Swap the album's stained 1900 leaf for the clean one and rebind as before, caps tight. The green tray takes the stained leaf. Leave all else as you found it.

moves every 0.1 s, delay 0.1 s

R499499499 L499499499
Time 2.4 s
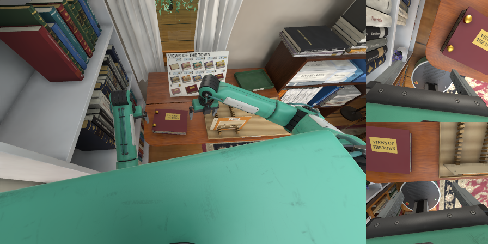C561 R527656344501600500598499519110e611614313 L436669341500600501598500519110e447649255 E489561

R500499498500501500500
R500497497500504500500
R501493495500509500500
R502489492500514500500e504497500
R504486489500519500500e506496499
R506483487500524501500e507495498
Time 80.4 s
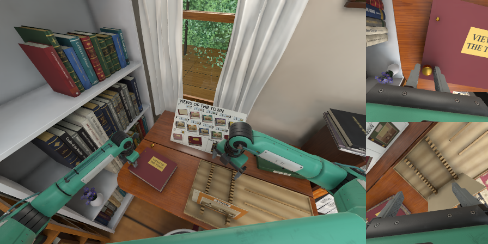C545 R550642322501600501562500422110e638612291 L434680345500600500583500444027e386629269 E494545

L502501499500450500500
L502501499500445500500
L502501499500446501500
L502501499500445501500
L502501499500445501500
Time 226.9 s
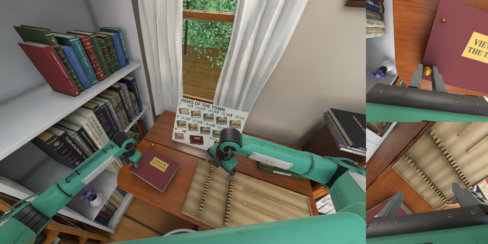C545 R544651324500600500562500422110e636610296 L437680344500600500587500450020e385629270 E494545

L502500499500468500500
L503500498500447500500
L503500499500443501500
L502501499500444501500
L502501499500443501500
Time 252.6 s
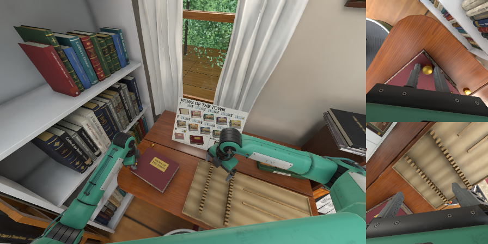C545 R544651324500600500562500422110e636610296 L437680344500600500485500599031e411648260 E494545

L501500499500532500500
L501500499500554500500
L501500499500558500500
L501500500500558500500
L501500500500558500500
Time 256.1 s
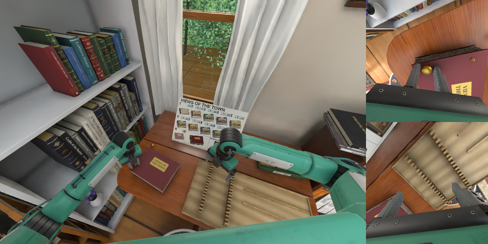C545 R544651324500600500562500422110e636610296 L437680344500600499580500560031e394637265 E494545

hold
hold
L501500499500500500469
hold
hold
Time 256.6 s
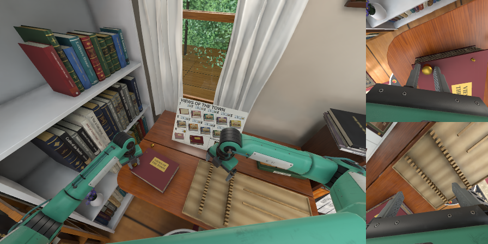C545 R544651324500600500562500422110e636610296 L437680344500600499580501560023e394637265 E494545

hold
L501500499500503500500
L501500499500518500500e483489498
L501500499500534500500
L501500499500541499500
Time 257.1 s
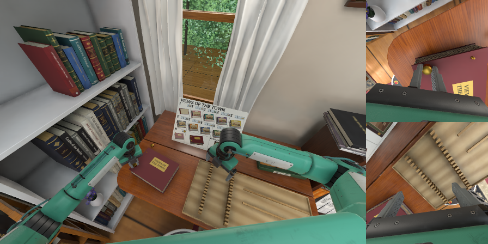C545 R544651324500600500562500422110e636610296 L437680344500600499583501556021e392636266 E494545

L501500499500542500500
L501500500500540500500
L501500500500534500500
L501500499500521500500
hold
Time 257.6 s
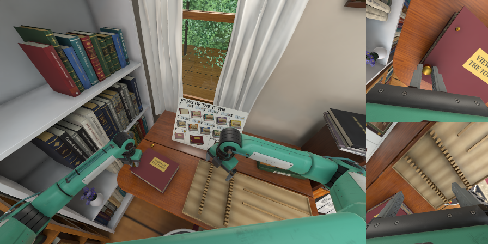C545 R544651324500600500562500422110e636610296 L437680344500600500599500484021e386629269 E494545

L501500499
hold
L501500499500501500519
L501499499
L501496500
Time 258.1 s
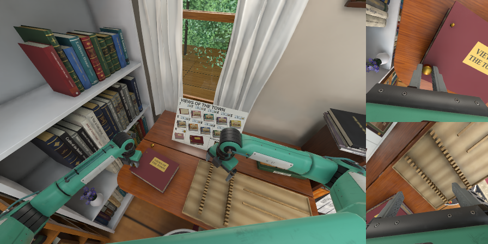C545 R544651324500600500562500422110e636610296 L437680344500600500597500477033e385629269 E494545

L503485503
L505476509500496500504
L510481523500480500500
L516494536500463500504
L519502544500455501500
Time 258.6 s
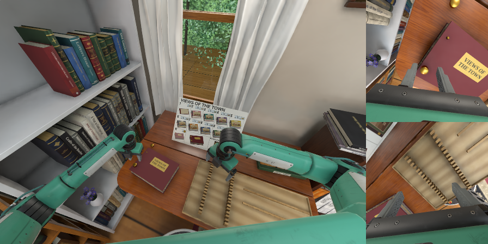C545 R544651324500600500562500422110e636610296 L439672351501600500600499496048e388628275 E494545

L519504545500453501504
L519504546500452500500e536501527
L519504546501452500503
L519504547501453501500
L518505544501456501500
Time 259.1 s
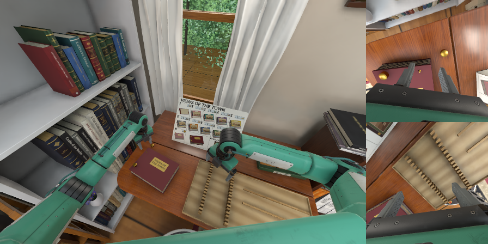C545 R544651324500600500562500422110e636610296 L449674375500600500568500574055e411631290 E494545

L512503527501472501500
L505501509501489500500
hold
hold
L501501500
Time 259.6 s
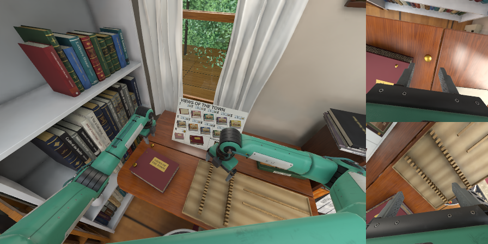C545 R544651324500600500562500422110e636610296 L452675385500600500539500592055e424628298 E494545

hold
L501512500500500500485
L501534500
L501543500500500501497
L501533500
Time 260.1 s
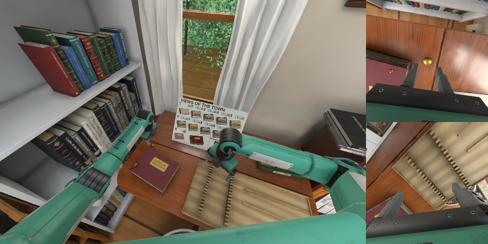C545 R544651324500600500562500422110e636610296 L452684386500600500539500592038e425629298 E494545

L501519500
L501515499
L501511499
hold
L501501499
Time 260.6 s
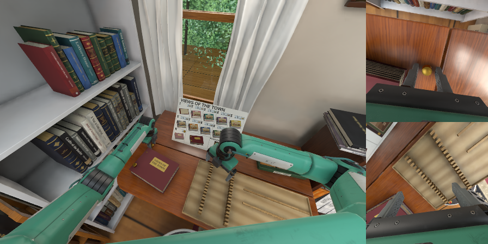C545 R544651324500600500562500422110e636610296 L452693386500600500539500592038e428630297 E494545

L501500499500500500462
hold
hold
hold
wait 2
L501481499
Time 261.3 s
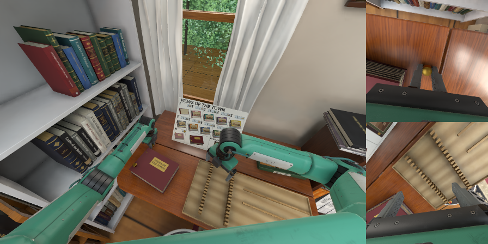C545 R544651324500600500562500422110e636610296 L452693386500600500539500592021e428630297 E494545

L501462499500497500500e482495500
L501456496500478500500e484498498
L500462490500458500500
L498473477500448500500
L495484465499446500500
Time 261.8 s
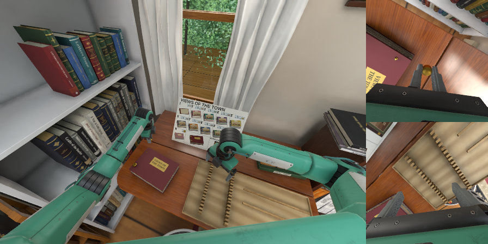C545 R544651324500600500562500422110e636610296 L452674383500600501499499600021e425631296 E494545

L493491457499445500500
L493494456499449501500
L496498471499468501500
L500501489499488501500
Le490499498
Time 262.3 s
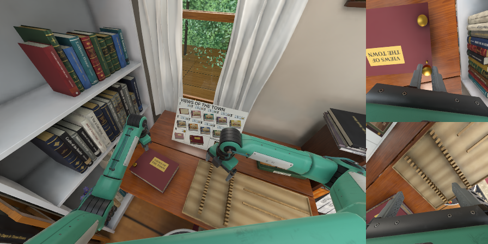C545 R544651324500600500562500422110e636610296 L448670366501600501429500570021e429644280 E494545

hold
hold
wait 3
L502501499
hold
hold
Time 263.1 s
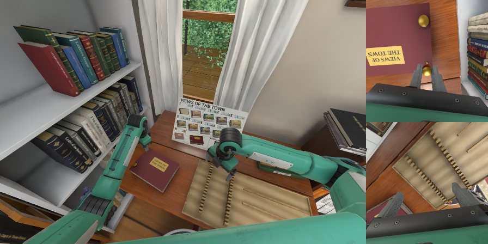C545 R544651324500600500562500422110e636610296 L449671365500600500429500570021e429644280 E494545

hold
L501514500
L501525500
L501520500
L501507500
hold
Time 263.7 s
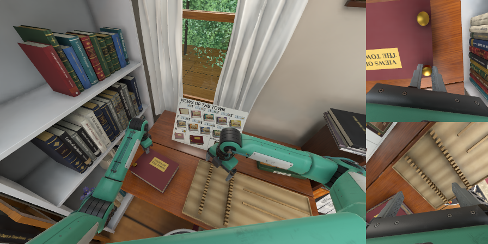C545 R544651324500600500562500422110e636610296 L449678366500600500429500570021e429645278 E494545

hold
hold
hold
L500500499
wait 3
L501503500
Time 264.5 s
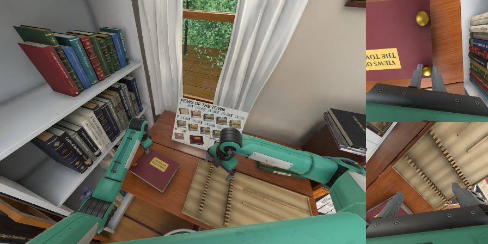C545 R544651324500600500562500422110e636610296 L448678366500600500429500570021e429645278 E494545

L502506500
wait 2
L501502499
hold
L501502500
L501502501
hold
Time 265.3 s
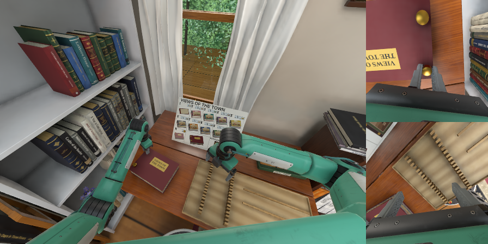C545 R544651324500600500562500422110e636610296 L449679366500600500429500570021e430645279 E494545

L500502501501500500500
L499502500
L500502498
L501502498
L503502499
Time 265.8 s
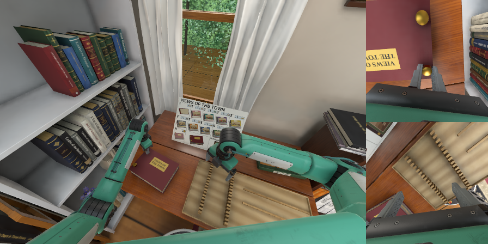C545 R544651324500600500562500422110e636610296 L448679366500600500429500570021e429645278 E494545

L503500501
L502499502
hold
L501499500
hold
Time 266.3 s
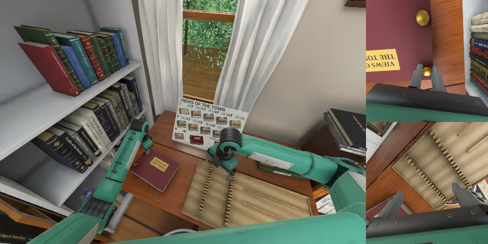C545 R544651324500600500562500422110e636610296 L449680366500600500429500570021e430645278 E494545

hold
hold
L501500500500504500500
L500500500500522500500
L500500500500542500500e467490503
L500500500500552500500
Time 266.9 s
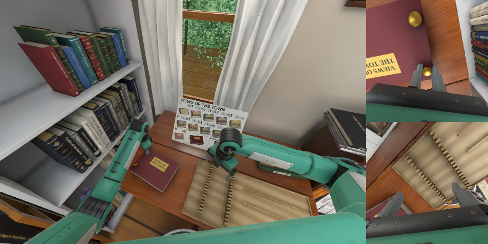C545 R544651324500600500562500422110e636610296 L449680366500600500445500583021e428645279 E494545

L500500500500554500500
L500500500500554500500
L500500500500555500500e467484505
L500500500500555500500
L500500499500554500500
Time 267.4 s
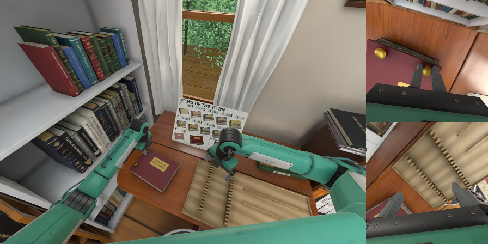C545 R544651324500600500562500422110e636610296 L449680366500600500539499592021e414638282 E494545

L500500499500555500500
L500500499500555500500
L500500499500555500500
L500500500500554500500e475481506
L499500500500554500500
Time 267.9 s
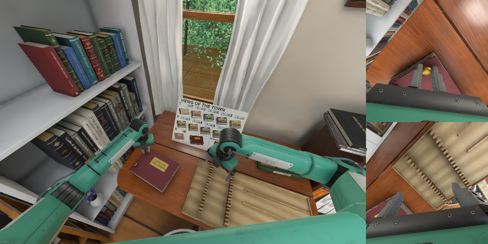C545 R544651324500600500562500422110e636610296 L449680366500600501599499517021e405631286 E494545

L499500500500555500500
L500500500500554501500
L500500500500555501500
L499500500500555500500
L499500500500555500500
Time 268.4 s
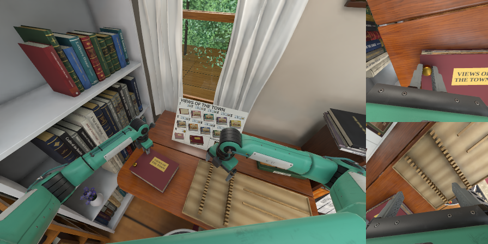C545 R544651324500600500562500422110e636610296 L449680366500600500568500427021e398623291 E494545

L499500500500554500500
L499500500500547501510
L499500500500510501500
L500500499500469500500
L502501498500448500500e498510489
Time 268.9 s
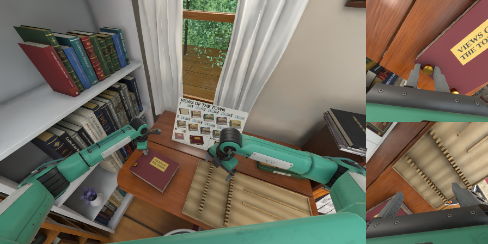C545 R544651324500600500562500422110e636610296 L449680366500600500519500402031e395617293 E494545

L502500498500443500500
L502500499500442500500
L502501499500444500500
L501501499500443500500
L501501499500443500500
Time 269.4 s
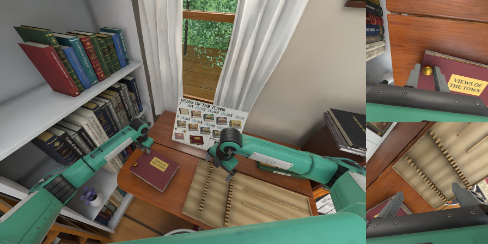C545 R544651324500600500562500422110e636610296 L449680366500600500590500456031e399624290 E494545

L501500499500444501500
L502500499500443501500
L502501499500443500500e507513488
L501501499500443500500
L501500499500444501500
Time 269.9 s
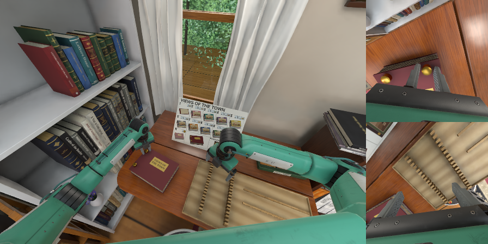C545 R544651324500600500562500422110e636610296 L449680366500600500576500565031e407633285 E494545

L502500499500444501500
L502500499500444500500
L501501498501443500500e514513488
L501501498501443501500
L501500499500444501500
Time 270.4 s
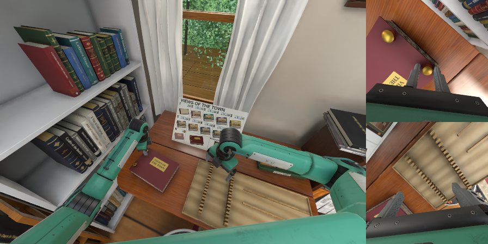C545 R544651324500600500562500422110e636610296 L449680366501600501483500598031e418641281 E494545

L502501499500444501500
L502501499500451501469e517508494
L502500499500490500500
L501500500500532500500
L501500500500553500500
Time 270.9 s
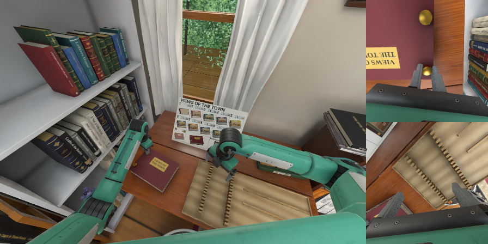C545 R544651324500600500562500422110e636610296 L448680366500600500430500572021e429645278 E494545

L501500500500557500500e461486506
L501500500500558500500
L500500500500558500500
L500500500500558500500
L500500500500557500500
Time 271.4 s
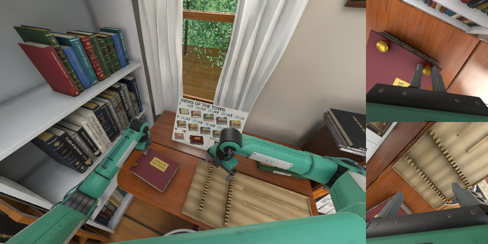C545 R544651324500600500562500422110e636610296 L449680366500600500526500596021e415639282 E494545

L500500500500557500500
L500499500500558500500e471481506
L500499500500558500500
L500499500500557500500
L500499500500557500500
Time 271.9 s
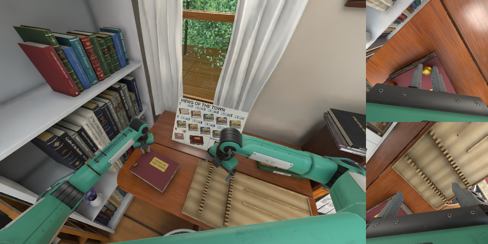C545 R544651324500600500562500422110e636610296 L449680366500600500597500525021e405631286 E494545

L500499500500557500500
L500499500500558500500
L500499500500558500500e478480505
L500499500500557500500
L499499500500557500500
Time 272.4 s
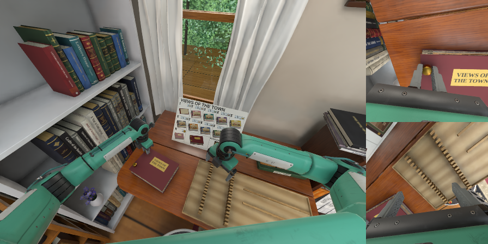C545 R544651324500600500562500422110e636610296 L449680366500600500571500429021e398622291 E494545

L499499501500558500500
L499499501500554500500
L499499501500535500500
hold
hold
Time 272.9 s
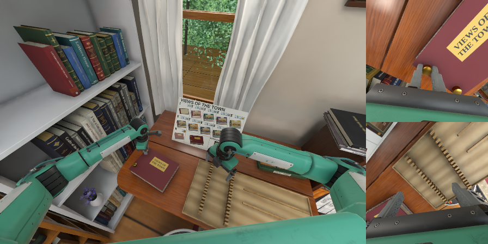C545 R544651324500600500562500422110e636610296 L449680366501600500497500400021e394616294 E494545

hold
L501500499
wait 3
L500499500500477501510
L500499500500454501500
L500500500500444500500
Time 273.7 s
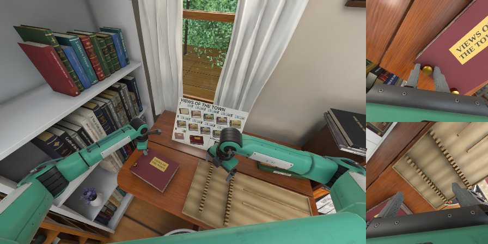C545 R544651324500600500562500422110e636610296 L449679366500600500519500402031e395616294 E494545

L501501499500444500500
L501501499500444500500
L502501499500444500500
L501501499500443500500
L502501499500443501500
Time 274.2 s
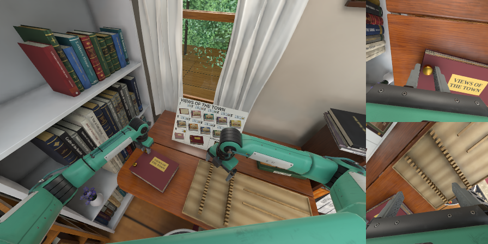C545 R544651324500600500562500422110e636610296 L449679366501600500590500456031e399624290 E494545

L501501499500443501500e504512489
L502501499500443500500
L501500499500443500500
L502500498500443501500
L501501499500444501500
